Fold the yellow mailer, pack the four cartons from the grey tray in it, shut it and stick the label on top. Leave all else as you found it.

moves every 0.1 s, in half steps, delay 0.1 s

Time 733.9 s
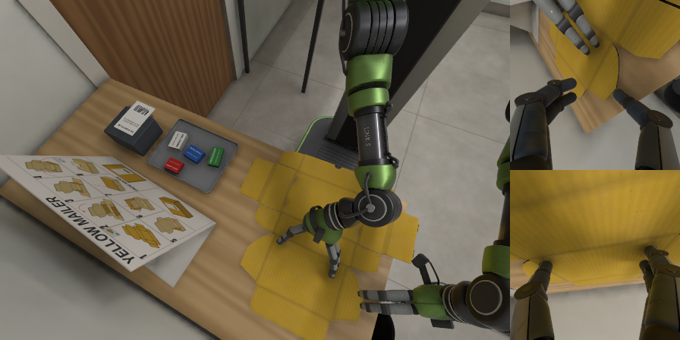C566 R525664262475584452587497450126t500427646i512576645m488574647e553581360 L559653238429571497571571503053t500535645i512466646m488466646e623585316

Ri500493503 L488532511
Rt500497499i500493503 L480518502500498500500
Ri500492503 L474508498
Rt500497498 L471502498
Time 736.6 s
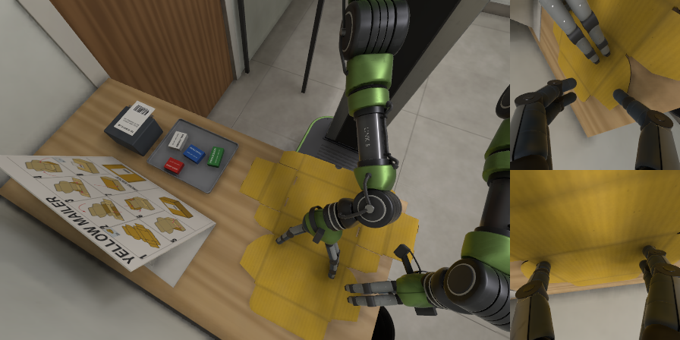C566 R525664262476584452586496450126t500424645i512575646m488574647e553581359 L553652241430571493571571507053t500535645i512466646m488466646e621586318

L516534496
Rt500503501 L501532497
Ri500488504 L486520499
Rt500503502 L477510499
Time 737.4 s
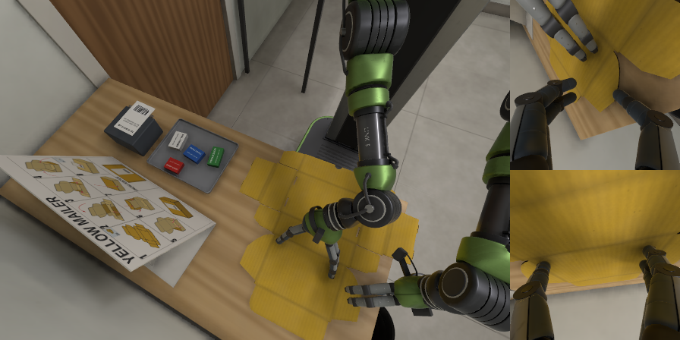C566 R525664262476584452586496450126t500424645i512575646m488574647e553581359 L554659240430571493570571507052t500535645i512466646m488466646e620584316

Ri500488504 Lt500500501
hold
hold
Rt500505502i500487504 L491500500
L489496501
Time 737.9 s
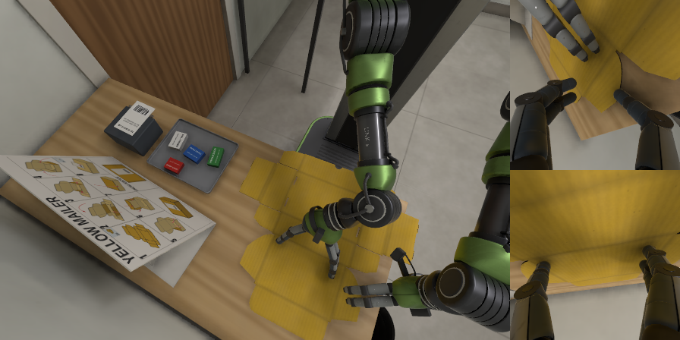C566 R525664262476584452586496450126t500424645i512575646m488574647e553581359 L553659240430571493571570507053t500536645i512466646m488466646e620583315

L488488502t500499501
L488480502t500498500
L484470504t500496500
L481464506t500494499
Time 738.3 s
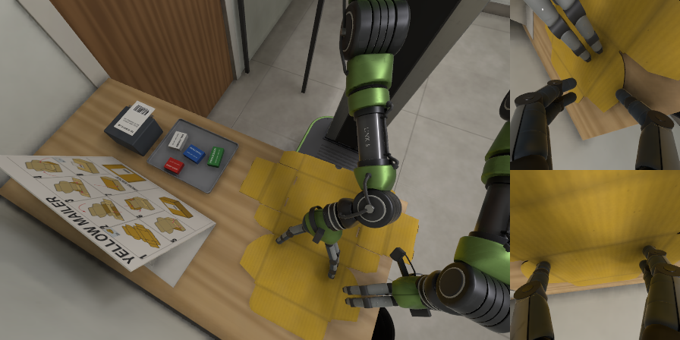C566 R525664262476584452586496449126t500424645i512575646m488574647e552581359 L552657240431572493571570507057t500540646i512466646m488466646e620583316

Rt500506502 L482472508t500492499
Ri500487504 Lt500490499
Lt500497500
Rt500506502 Lt500501500
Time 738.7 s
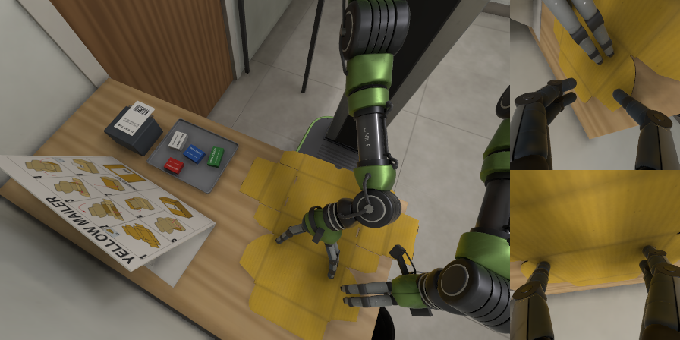C566 R525664262476584452586496449126t500424645i512575646m488574647e552581359 L550652241430571493571570507051t500534645i512466646m488466646e619584317

Ri500486505 Lt500503500
hold
Ri500485505
Rt500507503 L497500499
L497502499
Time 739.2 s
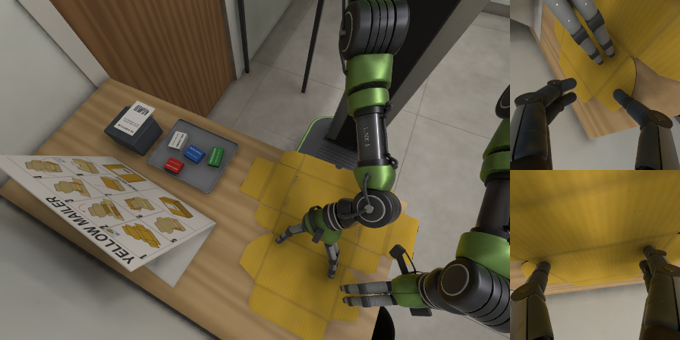C566 R525664262476584452586496449126t500424645i512575646m488574647e552581359 L550652241430571493571571507053t500535645i512466646m488466646e619584317

hold
hold
Ri500484505
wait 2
Rt500508504 L519500501
L536504503
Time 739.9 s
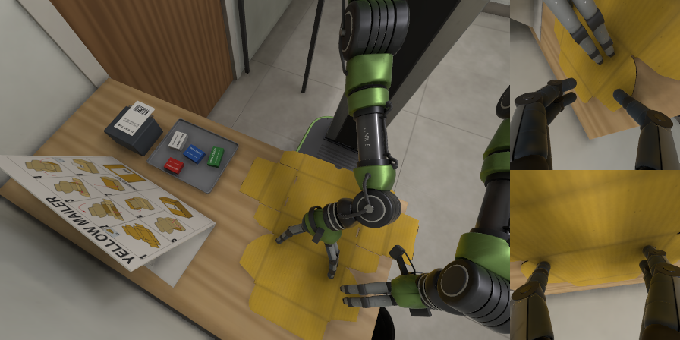C566 R525664262476584452586496449126t500424645i512575646m488574647e553581359 L550652241430571493570571507053t500536645i512466646m488466646e619584317

Ri500484505 L544516501
L536526498
L519534497
L501532497
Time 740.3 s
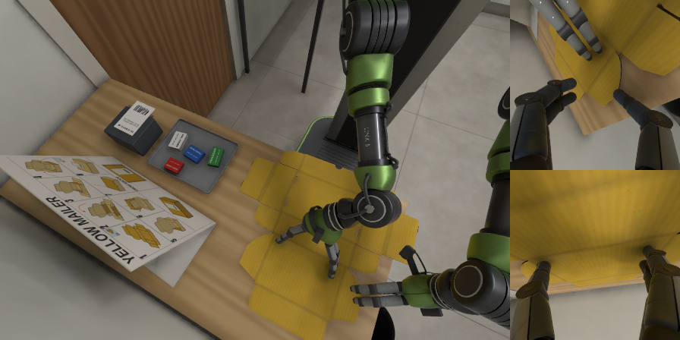C566 R525664262476584452586496449126t500424646i512575646m488574647e553581359 L556655241430571493570571507053t500536645i512466646m488466646e623586318

Ri500483505 L486522499
Rt500509503 L477510499
L472502499
L472502499
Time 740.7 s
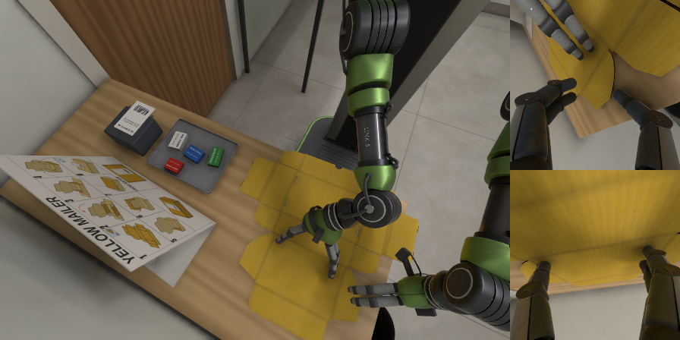C566 R525664262476584452586496449126t500424646i512575646m488574647e553581359 L555659240430571493570571507052t500534645i512466646m488466646e621584316

Rt500509503 L479502500
Lt500502501
hold
Rt500510503
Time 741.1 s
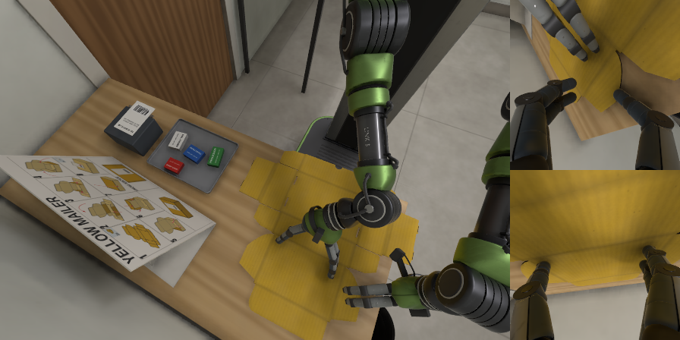C566 R525664262476584452586496449126t500424645i512574646m488574647e552580359 L553659240430572493571570507053t500536645i512466646m488466646e619583315

hold
hold
Ri500482505 L491502500t500499501
Rt500510504 L488496500
L487490501
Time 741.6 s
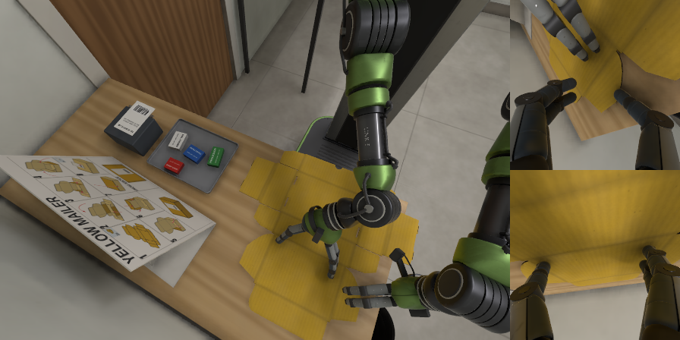C566 R525664262476584452586496449126t500424645i512574646m488574647e552580359 L553658240431572493571570508054t500537645i512466646m488466646e619582315

L488482502
Rt500511505 L482472505t500495500
L479466507
L482472508t500491499
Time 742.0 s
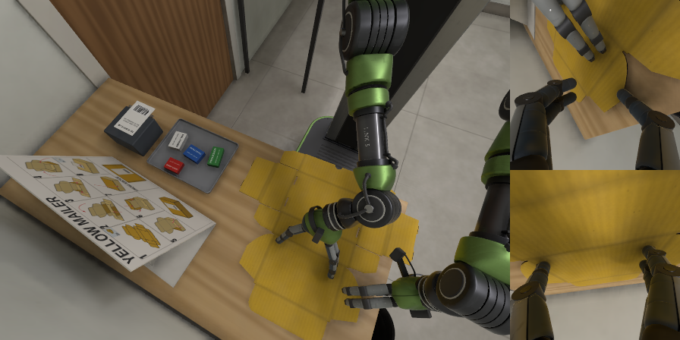C566 R525664262476584452586496449126t500424645i512574647m488574647e552581359 L551655240431572493571570507059t500542646i512466646m488466646e619583315

Lt500489499
Rt500512504 Lt500488499
Lt500488499
Rt500513504 Lt500488499
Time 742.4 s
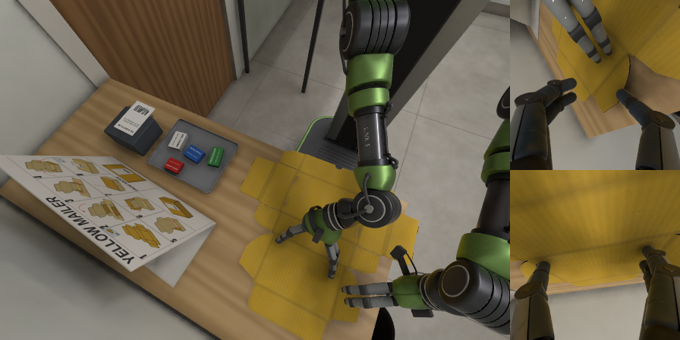C566 R525664262476584452586496449126t500424645i512574647m488574647e552581359 L551652241431572493572569507057t500540646i512466646m488466646e619584317

Lt500488498
Lt500488498
hold
Rt500513505 Lt500490499
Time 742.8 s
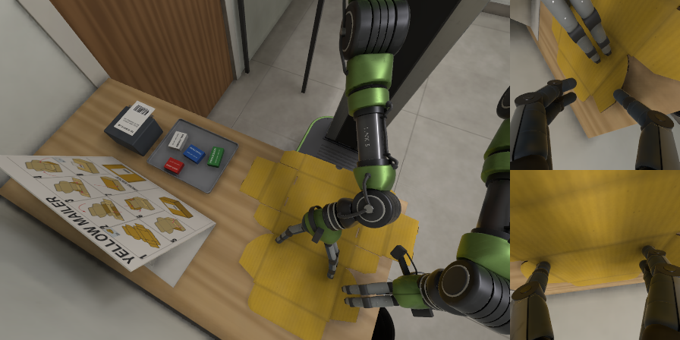C566 R525664262476584452586495449126t500424645i512574647m488574647e552581359 L551652241431572493572569507053t500535645i512466646m488466646e619584317

L485496502
L476486506t500492500
L469480510
Rt500514505 L473484508t500493500
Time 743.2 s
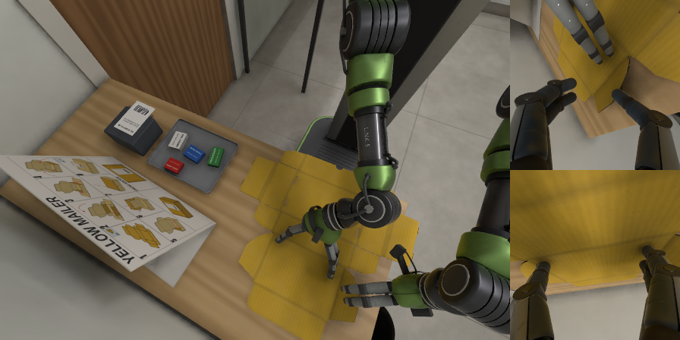C566 R525664262475584452585495448126t500424645i512573647m488574647e552580359 L549651241431572493572569508050t500533645i512466646m488466646e619584317

L490496503t500495500
R500524512i500484505 L523504496498500505500t500498500
R500520512 L549512493499500510500t500500501
R498510513501492497500 L558520493498500517500t500505501
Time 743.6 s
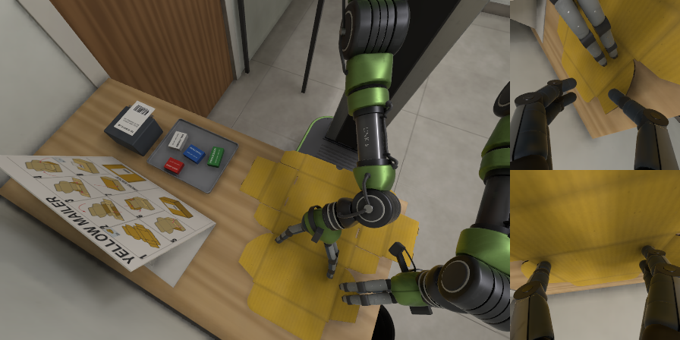C566 R525664262475584452585496448126t500425646i512574647m488574647e552580359 L550650242430571493571570507045t500528645i512466646m488466646e619584318

R499496519501486497500 L546524493498500524500t500506501
R502482536497480499500 L528526496498500524500t500506500
R507474558494482501500i500489503 L514522501497500523500
R520476590488488502500t500497499i500497501 L506516503498500517500
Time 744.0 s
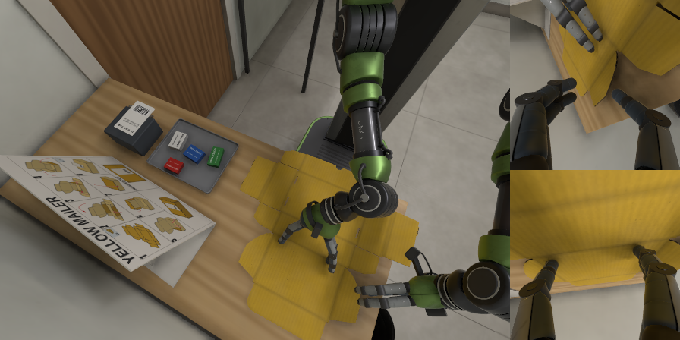C566 R525662266480584450589495455114t500436650i512561651m488574647e552586366 L557654240421561492561579507052t500534646i512466646m488466646e626589320

R533484612484494504500t500490497i500511497 L506512506498500513500
R543494627482498505500t500489496i500514496 L505508504499500510500
R546498628483500507500t500492497i500513496 L502506503498500508500
R545500626483502507500i500507497 L501506502498500505500
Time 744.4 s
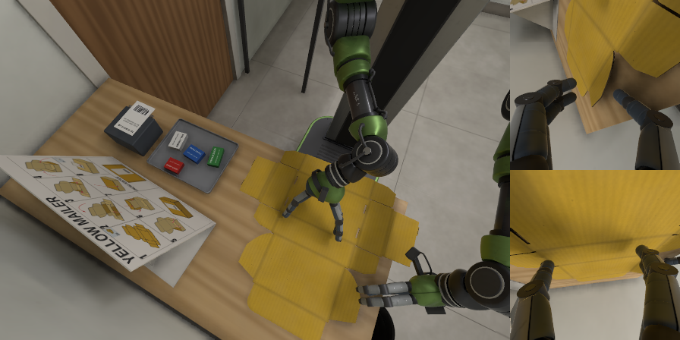C566 R531659285480579442591494459126t500428647i512569649m488574647e553598392 L558656240416554492554584506053t500536645i512466646m488466646e629589321

R543502623483502507500 L500506500498500505500
R540506613485502506500 L500506500
R535516595487502505500 L501504502500500504500
R521534559
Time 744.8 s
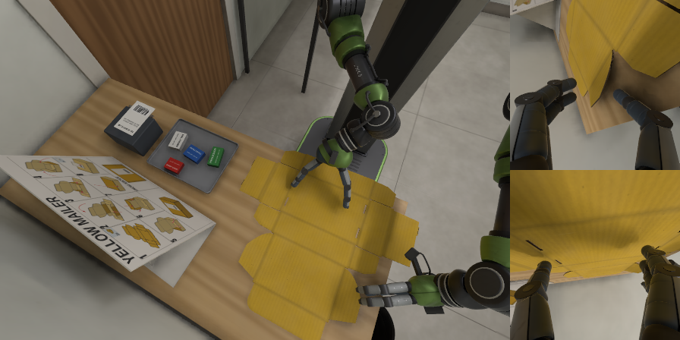C566 R539660305476572435591494459126t500425646i512574647m488574647e552603416 L558658240415551491551586505053t500536645i512466646m488466646e629589321

R509544529 L501502502
R502534508
hold
hold
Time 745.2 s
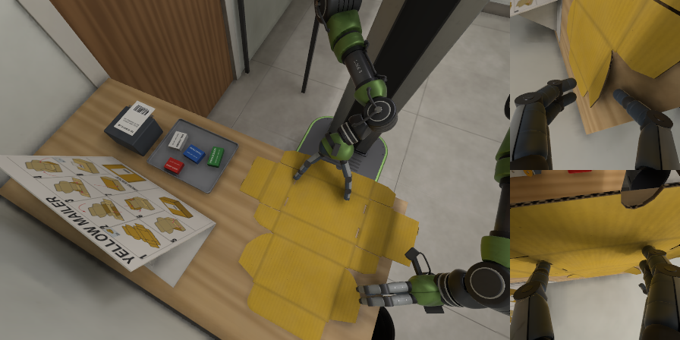C566 R541664310474569433591494459126t500423645i512574646m488574647e551602421 L558658240414550492550586505053t500535645i512466646m488466646e629589320

hold
Rt500502501 L477500499
Rt500503501 L453500498500502500500
L437500505498506501500
L433500515500510500500
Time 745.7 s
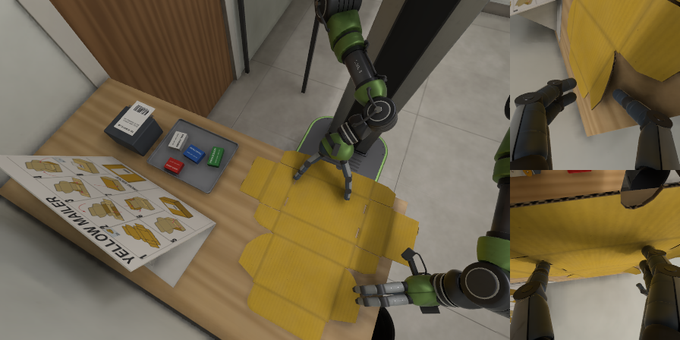C566 R541664310474569433591494459126t500423645i512574646m488574647e551603421 L555658240414550492550586505052t500535645i512466646m488466646e627588319

Rt500503501 L434500525500514500500
L437494531500516504500t500502501
Rt500504502i500500501 L456468527499518519500
L479436521501518534500
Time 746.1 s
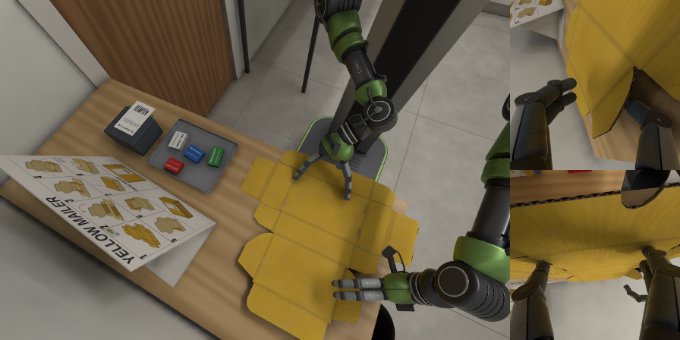C566 R541664310474569433591494459126t500424645i512574646m488574647e551603421 L543658244413550498550587501053t500536645i512466646m488466646e621584315

L504414511502518549500
L522412506505518554500t500497499
Rt500505502 L533420507507520558500t500495499
L539428508509522557500
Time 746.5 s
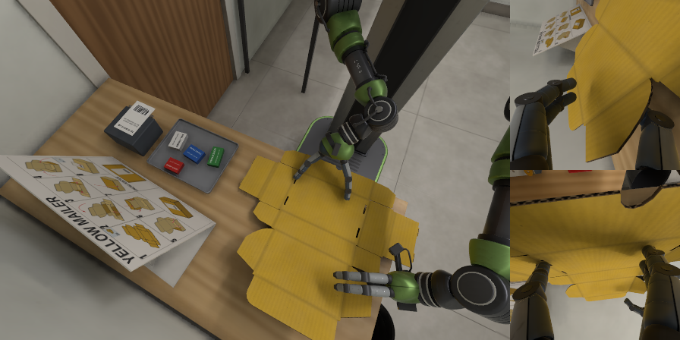C566 R541663310473569433591495459126t500423645i512574647m488574647e551603421 L542645247404527509526596498057t500540646i512465646m488465646e625586316

L543436515509522557500t500494499
Rt500506503i500499500 L543440524511520556500
L548446544512520550500t500494499
L551450563510522543500
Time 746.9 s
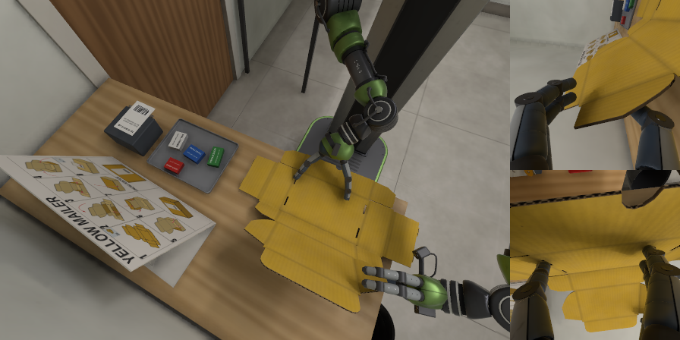C566 R541664310473570433591495458126t500424645i512575647m488574647e551603421 L549632249403491522492600502054t500537645i512465646m488465646e630583311

Rt500506502i500498500 L552464590507524526500t500495500
L550478607503524510500
L535500609496526489500
Rt500507502 L520518598489524472500t500499500
